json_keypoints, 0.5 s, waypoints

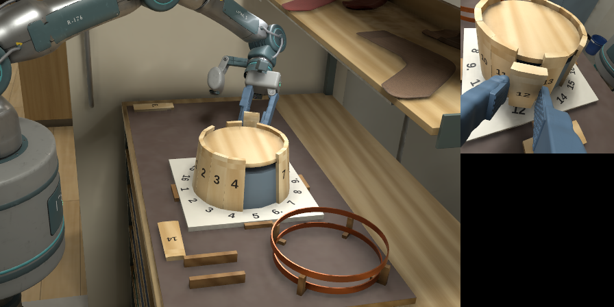R 597 157 112, -34 -71 -62, -90 43 0, 37. Base. Camera 332 -1103 701, 16 87 -46, 99 -16 5
{"arm": {"points": [636.8, 241.9, 186.6, 622.3, 144.6, 112.1, 570.9, 169.2, 111.9]}, "base": [0.0, 0.0, 0.000]}

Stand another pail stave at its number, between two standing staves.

{"arm": {"points": [628.1, 224.4, 179.1, 609.8, 129.2, 104.4, 567.4, 149.7, 103.6]}, "base": [0.2, -0.6, 0.000]}
